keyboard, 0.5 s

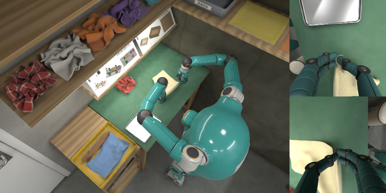R 308 1334 936, -1 100 0, 70 1 -71, 0, tips 0 -6 143, 12 6 145, -12 7 145. L 130 1333 760, -1 100 0, -70 -1 71, 0, tips 0 6 143, 12 -8 145, -12 -8 145. Base. Camera 1422, 1 86 51, 100 -1 0

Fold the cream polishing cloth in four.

R> a20 r47 w16 i2 q5 j3 L> a6 r47 w5 i2 q5 j2
